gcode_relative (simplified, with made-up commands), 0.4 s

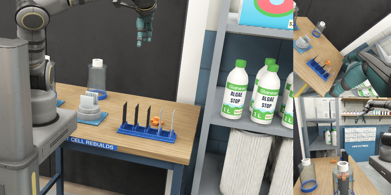R 167 -332 438, 0 0 -100, 100 0 0, 81, tips 13 -10 103, 18 89 104, 3 90 105. Base. Camera -861 -577 657, 91 19 -37, 24 -97 8

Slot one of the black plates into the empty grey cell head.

G91 G1 X14.5 Y7.5 Z-17.9 A0.0 B-0.1 C-7.2 S61.8
M100 (thumb) 0.1 14.2 1.0
M100 (index) -0.1 -15.1 1.3
M100 (middle) 0.0 -15.0 0.0
